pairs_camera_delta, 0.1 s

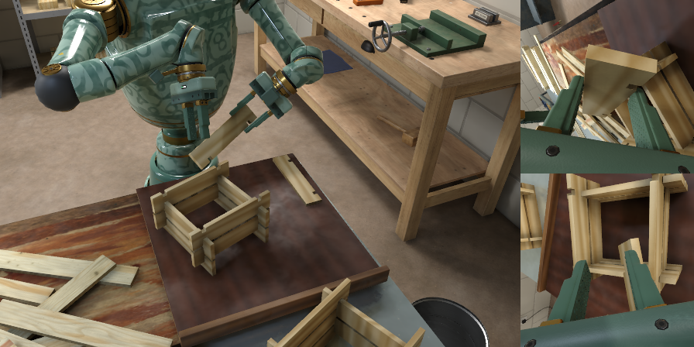R -140 -89 1095, 11 99 8, -71 2 70, 36. L -46 -133 1205, -76 61 21, 64 75 15, 45. Base. Camera 856, 0 -79 -61

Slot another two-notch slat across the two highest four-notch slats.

R: position x=+11 y=-4 z=+1 rotation rx=-2.5 ry=+0.3 rz=-3.2 | L: position x=+11 y=-9 z=-15 rotation rx=+8.4 ry=-8.9 rz=-0.8 grip=-10 | base forward=+0 left=+0 turn_left=+0.0
